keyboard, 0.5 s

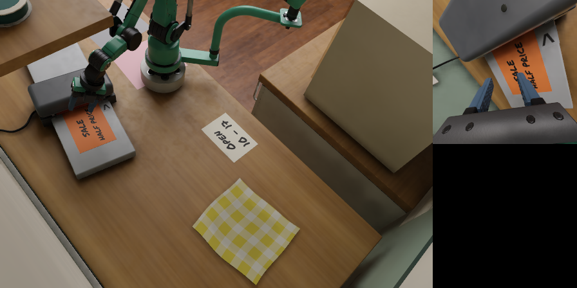R -247 836 589, -37 92 -11, 89 39 25, 40. Camera 947, 12 85 51, 99 -14 0

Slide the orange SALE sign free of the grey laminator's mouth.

> a16 f18 s2 q1 j2
